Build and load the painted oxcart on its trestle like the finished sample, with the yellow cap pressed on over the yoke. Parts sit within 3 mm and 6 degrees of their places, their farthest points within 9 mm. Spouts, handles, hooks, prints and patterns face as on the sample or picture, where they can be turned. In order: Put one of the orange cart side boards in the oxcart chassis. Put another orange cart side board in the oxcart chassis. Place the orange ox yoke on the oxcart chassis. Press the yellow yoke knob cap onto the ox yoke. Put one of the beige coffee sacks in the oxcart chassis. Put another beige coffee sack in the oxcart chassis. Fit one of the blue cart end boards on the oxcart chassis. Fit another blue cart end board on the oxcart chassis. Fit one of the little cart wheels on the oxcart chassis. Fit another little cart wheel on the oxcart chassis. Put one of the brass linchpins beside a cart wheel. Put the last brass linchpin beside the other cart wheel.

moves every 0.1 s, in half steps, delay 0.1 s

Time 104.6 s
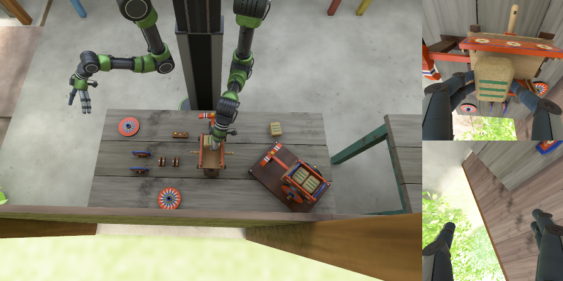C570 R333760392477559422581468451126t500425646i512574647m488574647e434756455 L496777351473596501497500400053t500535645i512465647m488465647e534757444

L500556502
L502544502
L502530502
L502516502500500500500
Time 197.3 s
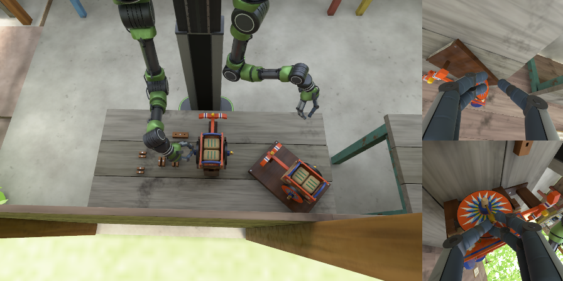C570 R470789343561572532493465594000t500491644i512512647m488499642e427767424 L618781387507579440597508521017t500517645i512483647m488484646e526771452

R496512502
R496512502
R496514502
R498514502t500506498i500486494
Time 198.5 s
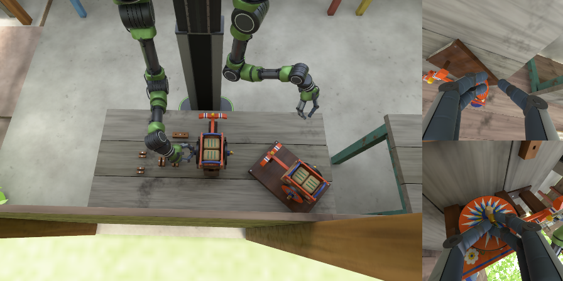C570 R470794343562572532493465594000t500490645i512511647m488500643e427768426 L618781387507579440597508521017t500517645i512483647m488484646e526771452

R498498502t500504498i500493497
R498496502t500501500i500499500m500499500
Rt500498500i500502500m500502500
R498492502t500497500i500503500m500503500
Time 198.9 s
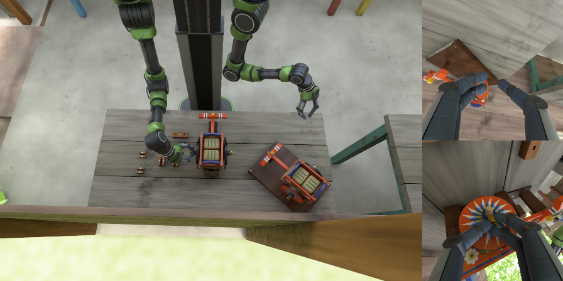C570 R470794343562572531493465594000t500490645i512512647m488500643e427768426 L618781387507579440597508521017t500517645i512483647m488484646e526771452

R500482502t500496500i500503500m500505501
R498468502t500493500i500506500m500511502
R494448508494502500500i500503499m500512502
R486430514486504500500m500511502
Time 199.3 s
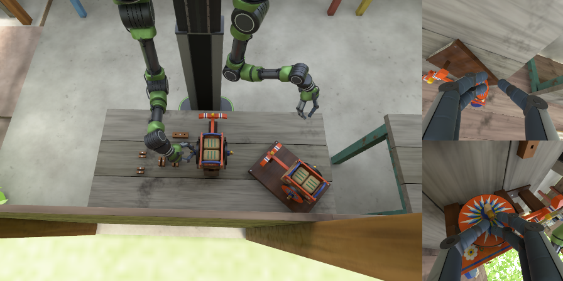C570 R470792343562572531493465594008t500485645i512516647m488505643e427768425 L618781387507579440597508521017t500517645i512483647m488484646e526771452

R477422523478506499500m500507502
R469418529470506499500m500505502
R465418533466508499500
R463418535464508499500
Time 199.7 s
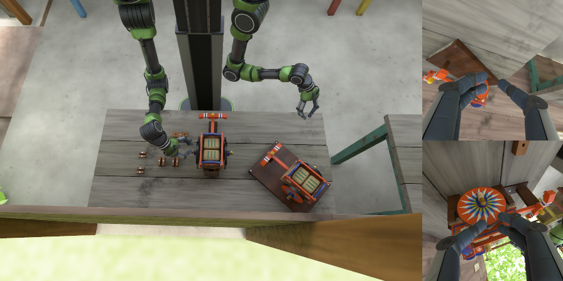C570 R467780345562575522496475597018t500481645i512517646m488516646e426769429 L618781387507579440597508521017t500517645i512483647m488484646e526771452

R463420535464508497500
R465424535466508497500
R471436529472508499500
R479452523478506499500
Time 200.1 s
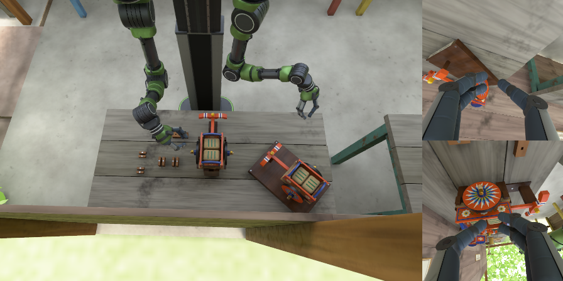C570 R461768350564577504500495600019t500481645i512517646m488517647e425770438 L618781387507579440597508521017t500517645i512483647m488484646e526771452

R486470514
hold
hold
hold
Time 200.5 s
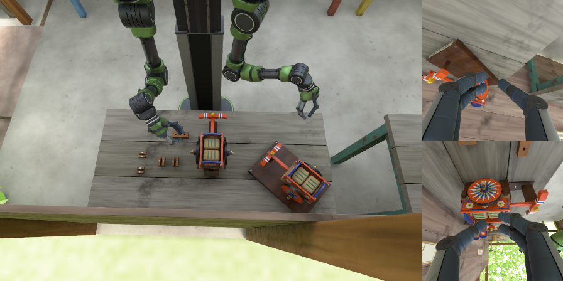C570 R459762352564577495503505600019t500481645i512517646m488517647e424771442 L618781387507579440597508521017t500517645i512483647m488484646e526771452

hold
hold
hold
R500500504
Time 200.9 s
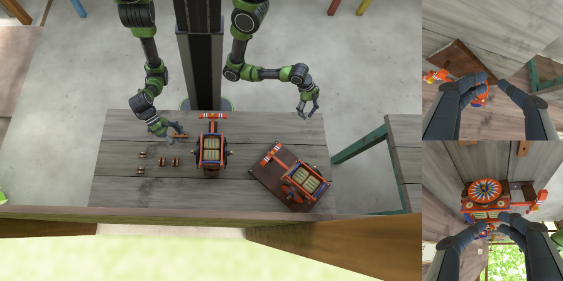C570 R459761352564576495503505600019t500481645i512517646m488517647e424771442 L618781387507579440597508521017t500517645i512483647m488484646e526771452

hold
hold
hold
hold
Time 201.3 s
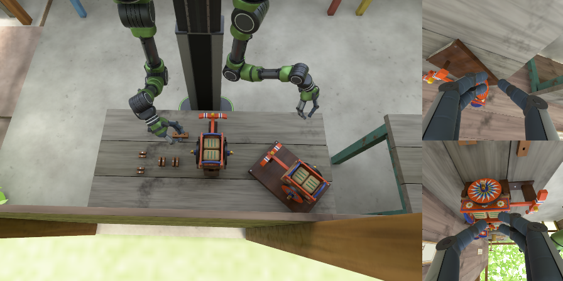C570 R459762353564576495503505600019t500481645i512517646m488517647e424771442 L618781387507579440597508521017t500517645i512483647m488484646e526771452

done
